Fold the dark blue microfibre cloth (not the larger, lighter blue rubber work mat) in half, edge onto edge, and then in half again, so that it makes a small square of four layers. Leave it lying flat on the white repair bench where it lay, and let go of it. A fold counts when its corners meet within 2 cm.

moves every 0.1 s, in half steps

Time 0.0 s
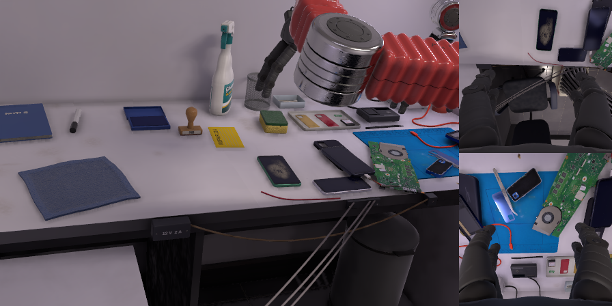C526 R637612572500600500405500468126t518426647i518574647m482574647r482426647e718564564 L544585503500600500595500532126t518574647i518426647m482426647r482574647e543547423

R500498498 L500498498
L485496499499498502500t500496500i500504500m500504500r500496500
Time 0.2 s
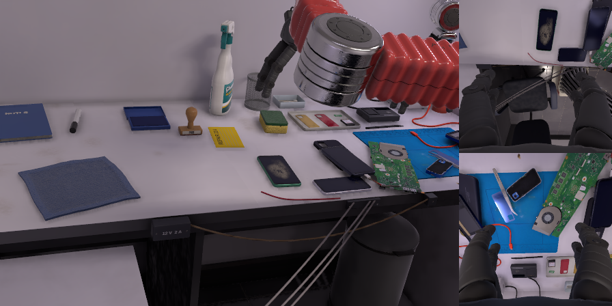C526 R637613572500600500405500468126t518426647i518574647m482574647r482426647e718564564 L543585503500600500595500532126t518574647i518426647m482426647r482574647e543547423

L463494498497496507500t500493500i500507500m500507500r500492500
R502496500 L436490500496494511500t500490500i500510500m500510500r500490500
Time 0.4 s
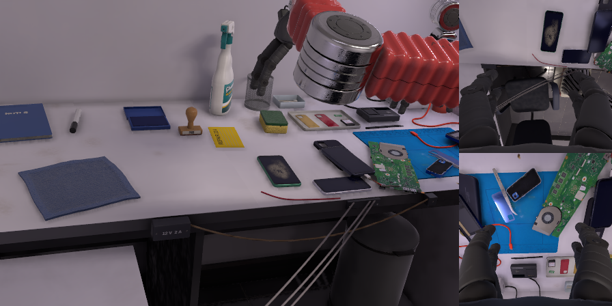C526 R637613572500600500405500468126t518426647i518574647m482574647r482426647e718564564 L538585503497600499594503534121t518569647i518432647m482432647r482568647e543546424

L416488501495492514500t500490500i500510500m500510500r500490500
L404488502495490515500t500491500i500511500m500511500r500490500
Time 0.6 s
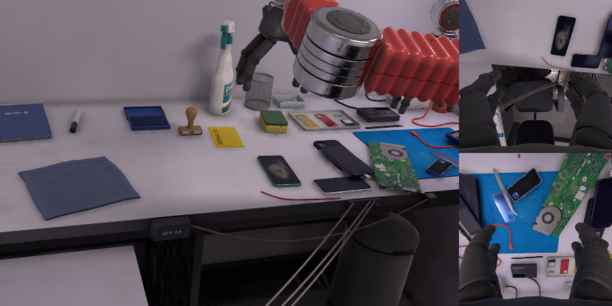C526 R637612572500600500405500468126t518426647i518574647m482574647r482426647e718564564 L531584503494600497593507536111t518563647i518437647m482437647r482563647e543545425

L402488500494490518500t500493500i500511500m500511500r500489500
L400488501494490518500t500495500i500511500m500511500r500489500
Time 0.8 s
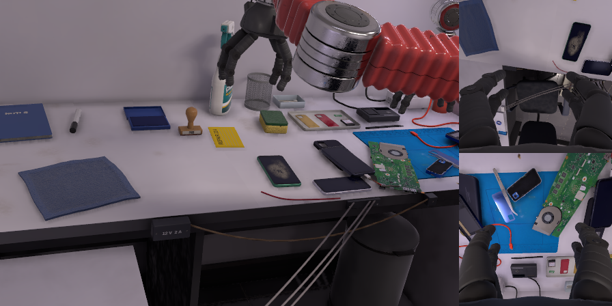C526 R637612572500600500405500468126t518426647i518574647m482574647r482426647e718564564 L521583503488599495591513539099t518558647i518443647m482443647r482557647e543544428

L400488503494490518500t500495500i500511500m500511500r500489500e499470533
L400488503493488516500t500494500i500511500m500511500r500489500e500468537
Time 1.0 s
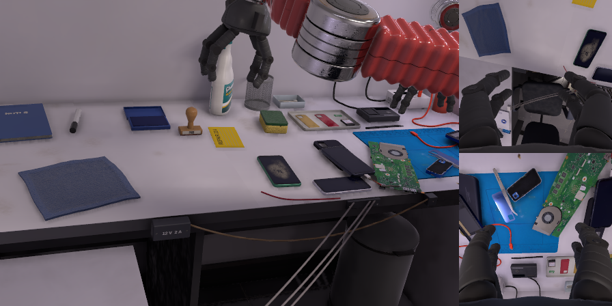C526 R637612572500600500405500468126t518426647i518574647m482574647r482426647e718564564 L507582503482598491588520543087t518554647i518451647m482451647r482549647e543541431

L398486501492488518500t500493500i500511500m500511500r500489500
L400490503492490518500t500492500i500511500m500511500r500488500
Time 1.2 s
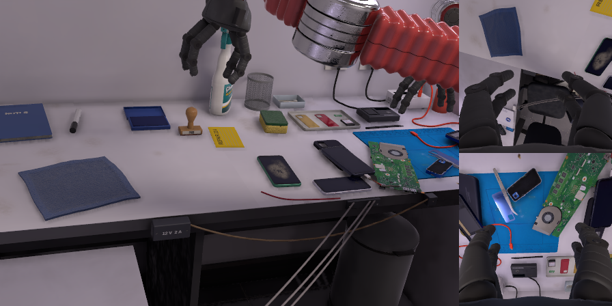C526 R637612572500600500405500468126t518426647i518574647m482574647r482426647e718563564 L497581503477596487585527546076t518550647i518458647m482458647r482542647e543538436

L400490503491490516500t500491500i500512500m500512500r500488500
L400488503491490516500t500491500i500512500m500512500r500488500
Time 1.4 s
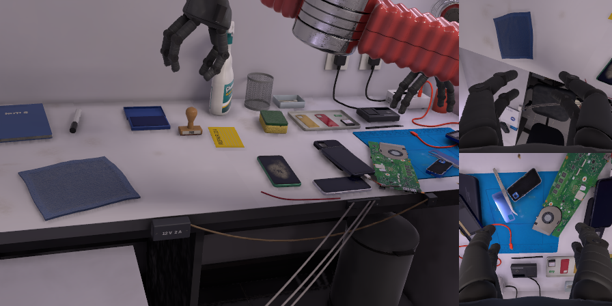C526 R637612572500600500405500468126t518426647i518574647m482574647r482426647e718564564 L489580504474595484582531548067t518546647i518463647m482463647r482537647e543535442

L402488502491490516500t500491500i500512500m500512500r500488500
L408488503493492516500t500491500i500512500m500512500r500488500
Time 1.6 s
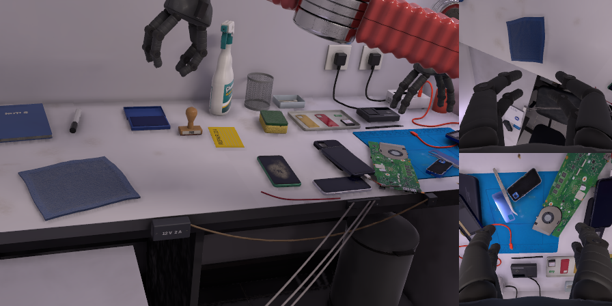C526 R637612572500600500405500468126t518426647i518574647m482574647r482426647e718564564 L476579504468592479578538550051t518539647i518472647m482472647r482528647e544533450

L425490503493494514500t500490500i500506500m500506500r500494500
L453494503496496509500t500490500i500506500m500506500r500495500
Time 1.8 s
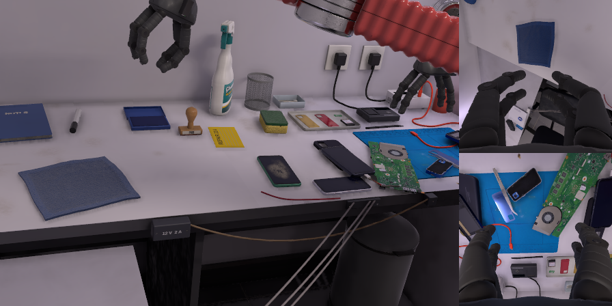C526 R637612572500600500405500468126t518426647i518574647m482574647r482426647e718564564 L468578504465591476575542551040t518532647i518476647m482476647r482524647e545533458

L482496500t500489500
L496496499t500498499i500502499m500502499r500498499
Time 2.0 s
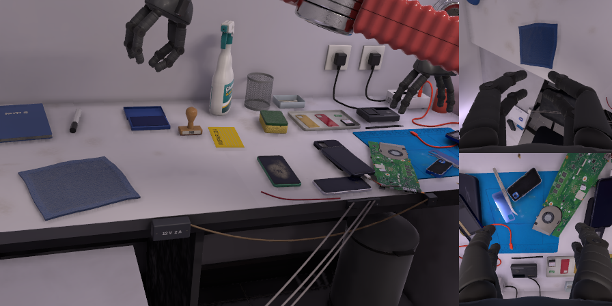C526 R637613572500600500405500468126t518426647i518574647m482574647r482426647e718564564 L467578504465590476575543551031t518526647i518479647m482479647r482522647e546533461

L500496498500500502500t500492498i500513496m500513496r500487496
Lt500497500i500501500m500501500r500499500
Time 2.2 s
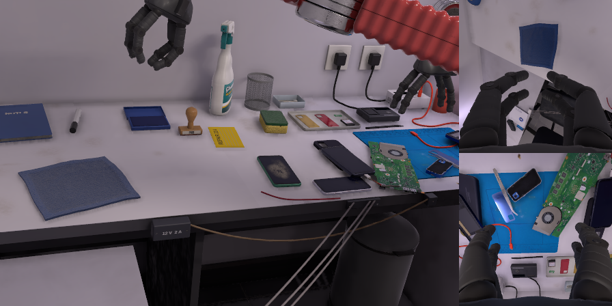C526 R637612572500600500405500468126t518426647i518574647m482574647r482426647e718563564 L467578504464590476574543551024t518524646i518484645m482484645r482516645e546533461

Lt500496501i500498501m500498501
L501498498t500497500i500501500m500501500r500499500
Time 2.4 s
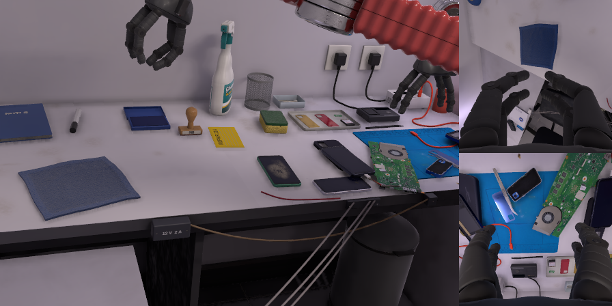C526 R637612572500600500405500468126t518426647i518574647m482574647r482426647e718564564 L467578504464590476574543551025t518522647i518481646m482481646r482519646e546533461

L501502498t500499500i500497501m500497501r500503501e497514497
R500496498e499506502 L500508498e496522501
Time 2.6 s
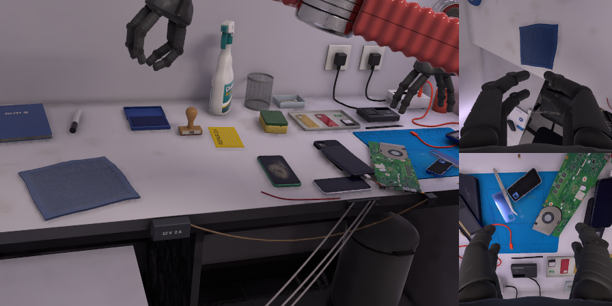C526 R637612572500600500405500468126t518426647i518574647m482574647r482426647e718564564 L467579504464590476574543551023t518521646i518482646m482482646r482518646e546534460

Re499508504 L500514498e496526501
R500494498e499510504 L500518500i500498500m500498500e496526499
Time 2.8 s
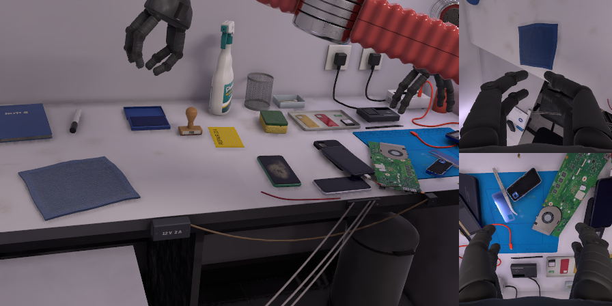C526 R637613572500600500405500468126t518426647i518574647m482574647r482426647e718564564 L467581504464590476574543551025t518521646i518480647m482480647r482520647e545536461

Re499514506 L501520498e495532497
R501494498e499516506 L501524498e496536499
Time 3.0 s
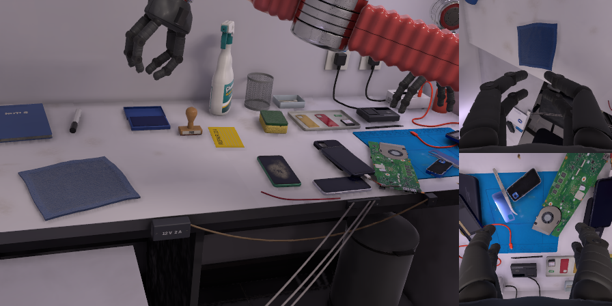C526 R637612572500600500405500468126t518426647i518574647m482574647r482426647e718566565 L467584504464590476574543551026t518521646i518479647m482479647r482521647e545539460

Re497518507 L500530498e493542497
Re497518507 L500532500e493542497
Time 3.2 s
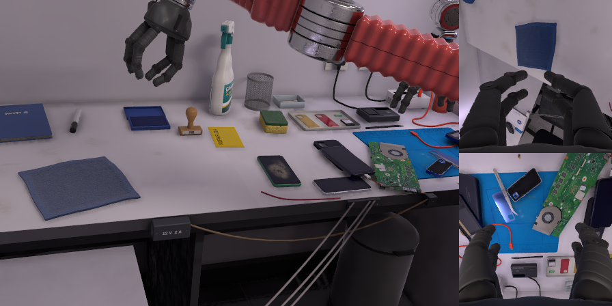C526 R637612572500600500405500468126t518426647i518574647m482574647r482426647e718568565 L467587505464590475574543551026t518521646i518479647m482479647r482521647e544544460

Re496520509 L501536498e493546497
Re494524510 L501540498e493550497
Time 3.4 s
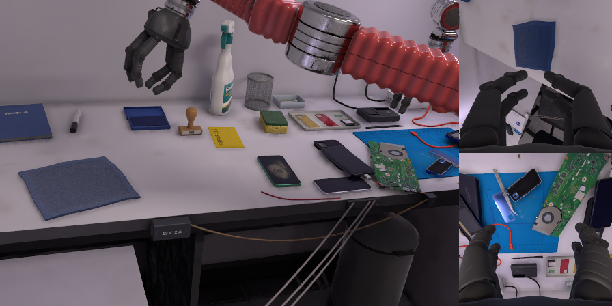C526 R637612572500600500405500468126t518426647i518574647m482574647r482426647e717570566 L467592504464590475574543551026t518521646i518479647m482479647r482521647e543548459

Re494524510 L500540500e493552497
Re494524510 L501542498500500500500e493556497
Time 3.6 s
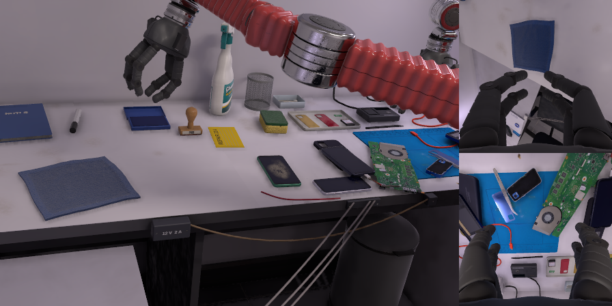C526 R637612572500600500405500468126t518426647i518574647m482574647r482426647e717572567 L467597505464590475574543551026t518521646i518479647m482479647r482521647e543554459

Re494524510 L501542498e493556497
Re494524510 L500542498e493554497
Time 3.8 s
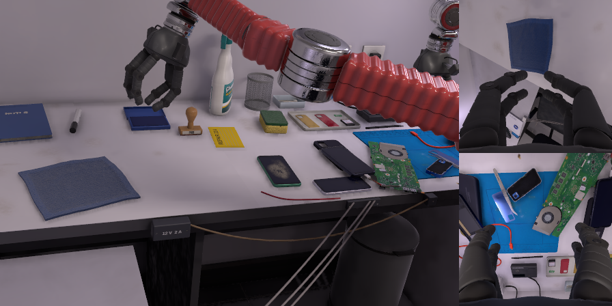C526 R637612572500600500405500468126t518426647i518574647m482574647r482426647e716575569 L467601505464590475574543551026t518521646i518479647m482479647r482521647e542560458

Re492524510 L500544498e493556497
Re492526510 L501544498e493558497
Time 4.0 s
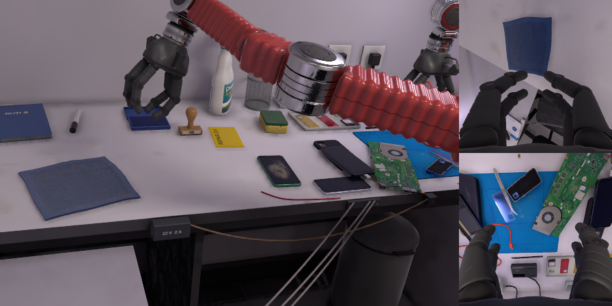C526 R637612572500600500405500468126t518426647i518574647m482574647r482426647e716577570 L467606505464590475574543551026t518521646i518479647m482479647r482521647e541565458

Re490526511 L502542500e493556497
Re492524508 L501538498e493554497
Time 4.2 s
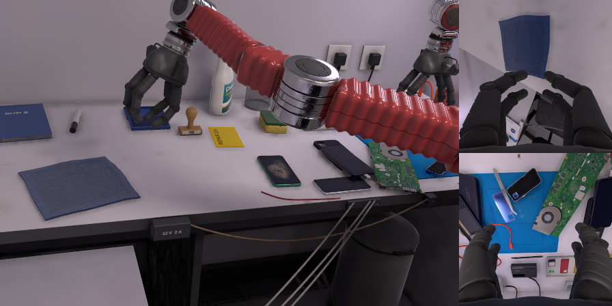C526 R637612572500600500405500468126t518426647i518574647m482574647r482426647e715580571 L467610505464590475574543551026t518521646i518479647m482479647r482521647e540571458

Re492522508 L501536498e494552499
Re492520508 L500534498e494548499
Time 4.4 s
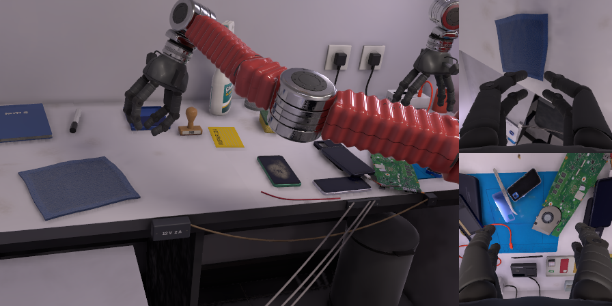C526 R637612572500600500405500468126t518426647i518574647m482574647r482426647e714582572 L467614505464590475574543551026t518521646i518479647m482479647r482521647e540577457

Re492520508 L501530498e494546501
R500498500e494516508 L500526498e496540499
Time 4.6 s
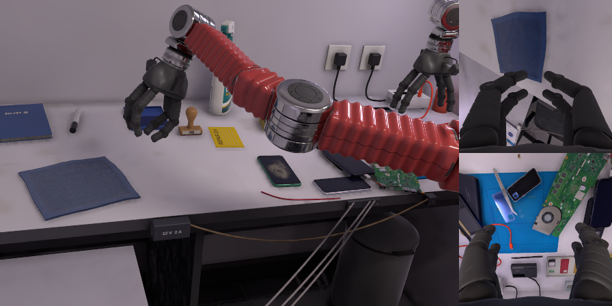C526 R637612572500600500405500468126t518426647i518574647m482574647r482426647e713584572 L467618505464590475574543551026t518521646i518479647m482479647r482521647e539582457

Re495514505 L501522498e496534499
Re495514503 L501518498e496530501
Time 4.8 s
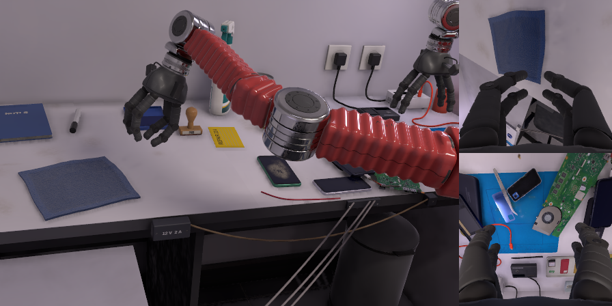C526 R637612572500600500405500468126t518426647i518574647m482574647r482426647e712586573 L467621505464590475574543551026t518521646i518479647m482479647r482521647e539586457

R500498498e497510503 L501514498e498526500
Re497508503 L500510498e498522500
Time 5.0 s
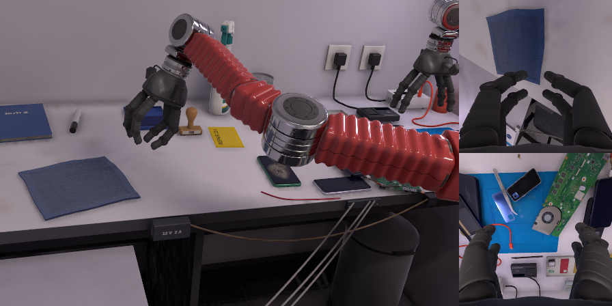C526 R637612572500600500405500468126t518426647i518574647m482574647r482426647e712587573 L467622504464590475574543551026t518521646i518479647m482479647r482521647e538588457

L500504498e499516502
hold
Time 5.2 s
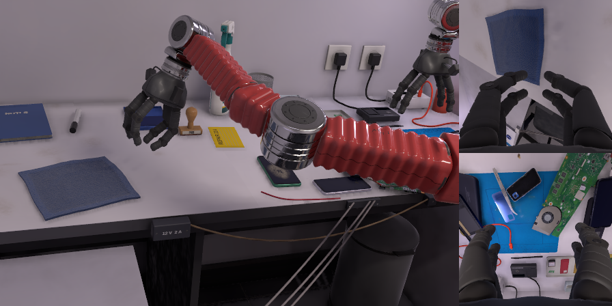C526 R637612572500600500405500468126t518426647i518574647m482574647r482426647e712587574 L467623504464590475574543551026t518521646i518479647m482479647r482521647e538590457

hold
L502498500
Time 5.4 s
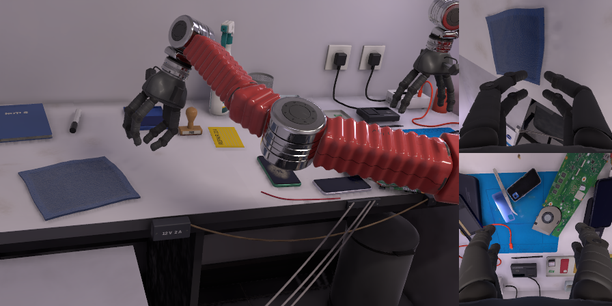C526 R637612572500600500405500468126t518426647i518574647m482574647r482426647e712587574 L467623504464590475574543551026t518521646i518479647m482479647r482521647e538590457

hold
hold
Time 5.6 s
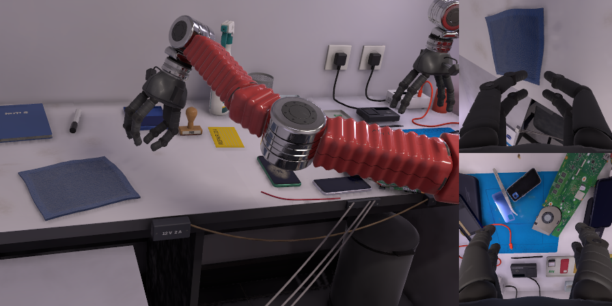C526 R637612572500600500405500468126t518426647i518574647m482574647r482426647e712587574 L467623504464590475574543551026t518521646i518479647m482479647r482521647e538590457

L484506500
L464516502
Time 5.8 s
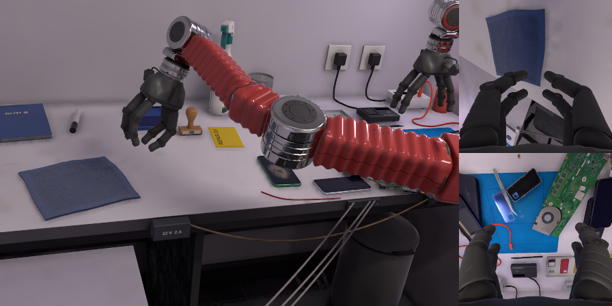C526 R637612572500600500405500468126t518426647i518574647m482574647r482426647e712587574 L465624504464590475574543551026t518521646i518479647m482479647r482521647e538590458

L448530504500500502500
L442542505
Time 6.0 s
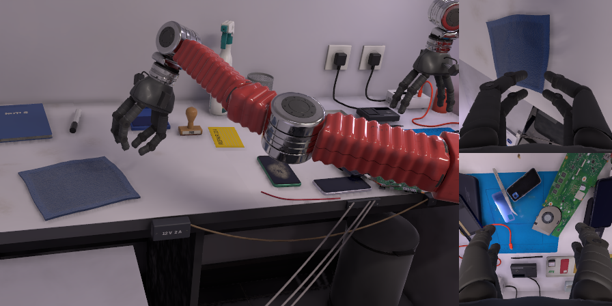C526 R637612572500600500405500468126t518426647i518574647m482574647r482426647e712587574 L460626505464590475574543551026t518521646i518479647m482479647r482521647e539590463

L449556504499500502500
L464564502
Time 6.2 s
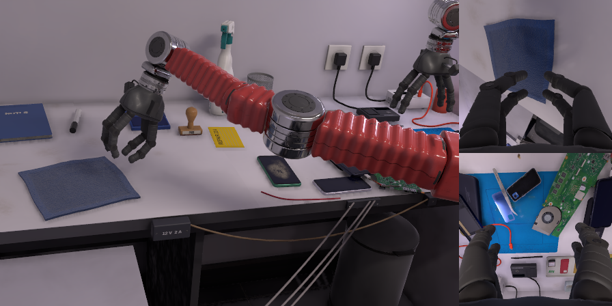C526 R637612572500600500405500468126t518426647i518574647m482574647r482426647e712587574 L454634506464590475574544551026t518521646i518479647m482479647r482521647e540591470

L478558501
L491544498
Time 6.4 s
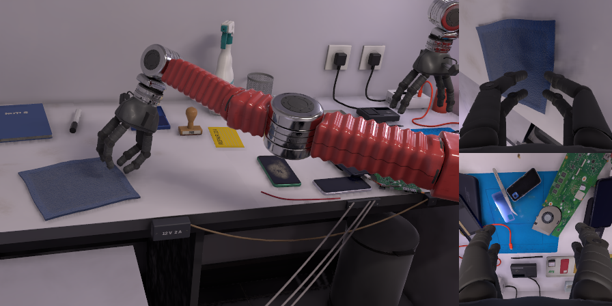C526 R637612572500600500405500468126t518426647i518574647m482574647r482426647e712587574 L452640506464590474574544551026t518521646i518479647m482479647r482521647e540593473

L500528498
L501522498
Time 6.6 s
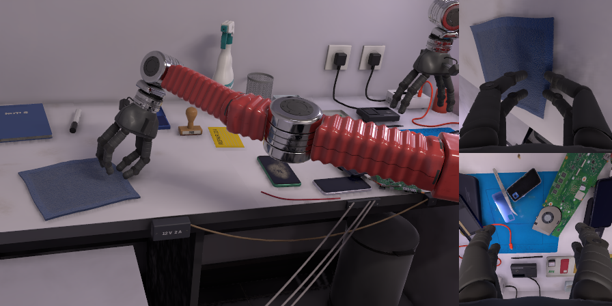C526 R637612572500600500405500468126t518426647i518574647m482574647r482426647e712587574 L452642506463589474574545551026t518521646i518479647m482479647r482521647e540595473

hold
L500504498r500501500
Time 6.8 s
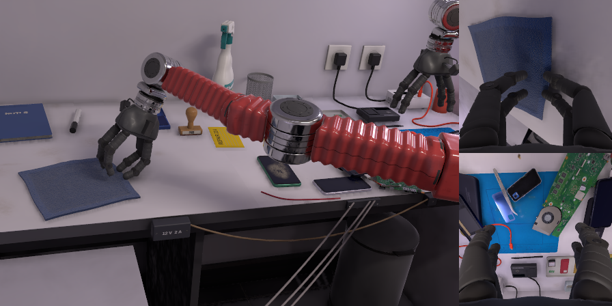C526 R637612572500600500405500468126t518426647i518574647m482574647r482426647e712587574 L452643506463589475574545551024t518519646i518479647m482479647r482519646e540595472

hold
L500502498r500503500
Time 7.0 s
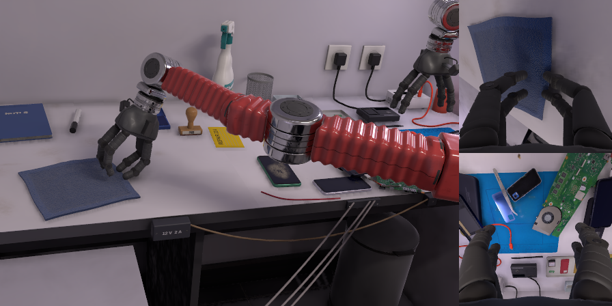C526 R637612572500600500405500468126t518426647i518574647m482574647r482426647e712587574 L452643506463590475574544551024t518519646i518479647m482479647r482519646e540596472

Lr500503501
L506502501503500497500t500503502r500504501
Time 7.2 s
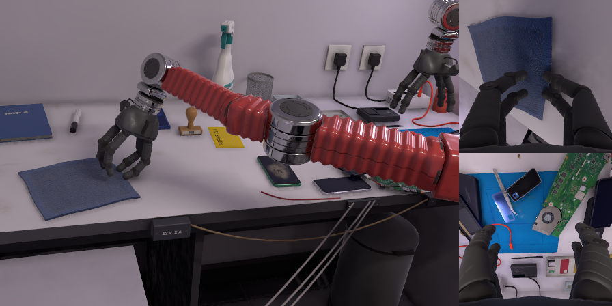C526 R637612572500600500405500468126t518426647i518574647m482574647r482426647e712587574 L452644506463590475574544551024t518519646i518479647m482479647r482519646e540596472

L515502503506502490500t500504502
L526504506510506483500
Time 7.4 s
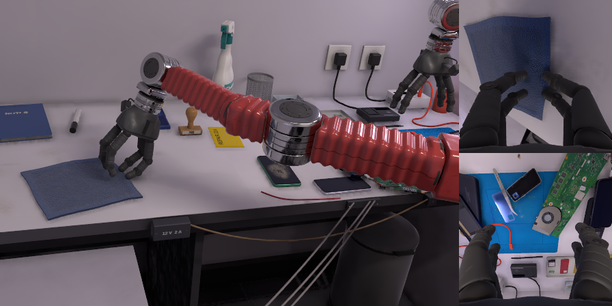C526 R637612572500600500405500468126t518426647i518574647m482574647r482426647e712587574 L454644506467592478576540551023t518518646i518479647m482479647r482519646e540595471

L538504512515508476500t500506502r500505502
L544506512516510474500
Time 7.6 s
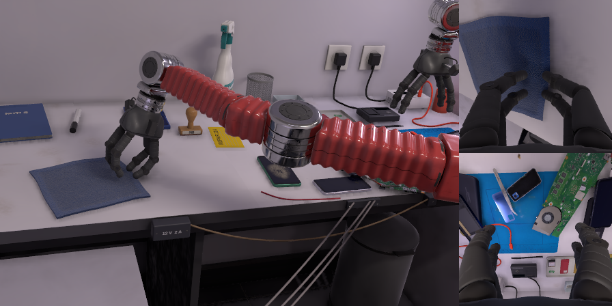C526 R637612572500600500405500468126t518426647i518574647m482574647r482426647e712587574 L458644508474595485581530551023t518518646i518479647m482479647r482519646e539595469

L544506514516510472500t500507502r500506502
L546508514516510470500t500507502
